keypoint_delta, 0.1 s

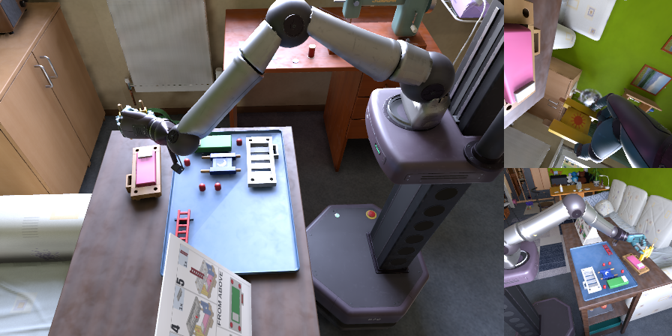R -327 684 748, -26 28 93, -96 -2 -26, 44, tips 15 11 124, 15 94 127, 6 45 63, -10 43 56, -22 42 50. Base. Camera 872, -1 77 63, 100 1 0

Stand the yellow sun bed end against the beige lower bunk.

R481547510501483500529485514t501523497i501481501m500500500r500500500l500500500 B500500500
